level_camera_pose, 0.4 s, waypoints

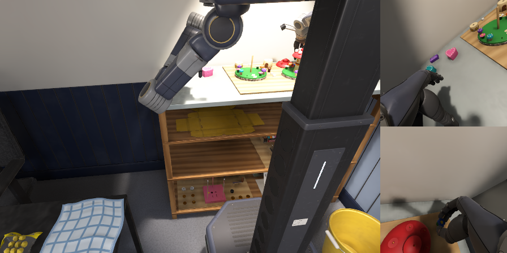R 628 387 1318, 0 100 0, 60 0 80, 16, tips 15 31 124, 24 63 126, 6 62 125, -9 40 60, -21 40 55. L 25 328 949, 0 100 0, 11 0 -99, 96, tips 15 12 123, 21 -106 124, 4 -106 125, -13 -107 122, -28 -104 102. Base. Camera 1303, -2 55 83, 100 3 0
R657597580500600500560500580016t500500500i500500500m500500500r500500500l500500500 L506582487500600500511500401096t500500500i500500500m500500500r500500500l500500500 B500500500

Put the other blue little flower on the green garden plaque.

R642589564499600500553500585001t501514496i499492497m500495498r500500497l500501498
